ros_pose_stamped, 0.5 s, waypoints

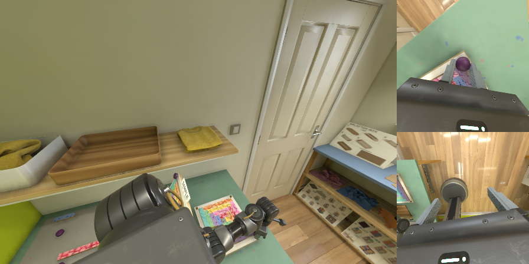R 459 -279 454, 0 0 -100, 0 -100 0, 110. L 539 248 58, 0 0 -100, -82 -58 0, 33. Base. Head 61 28. Camera 94 80 848, 43 77 -47, 87 -49 0
right_pose: {position: {x: 0.4586, y: -0.2793, z: 0.4542}, orientation: {x: 1.000, y: 0.000, z: 0.000, w: 0.000}}
right_gripper: {position: 0.1100}
left_pose: {position: {x: 0.5393, y: 0.2476, z: 0.0583}, orientation: {x: -0.888, y: 0.459, z: -0.001, w: 0.001}}
left_gripper: {position: 0.0328}
base: {forward: 0.0000, left: 0.0000, turn_left: 0.000}
head: {pan: 1.063, tilt: 0.488}

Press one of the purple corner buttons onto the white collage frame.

right_pose: {position: {x: 0.4577, y: -0.2804, z: 0.4539}, orientation: {x: 1.000, y: 0.000, z: 0.000, w: 0.000}}
left_pose: {position: {x: 0.5404, y: 0.2490, z: 0.0529}, orientation: {x: -0.889, y: 0.459, z: -0.005, w: 0.004}}
left_gripper: {position: 0.0246}
base: {forward: 0.0001, left: 0.0000, turn_left: 0.001}
head: {pan: 1.061, tilt: 0.490}
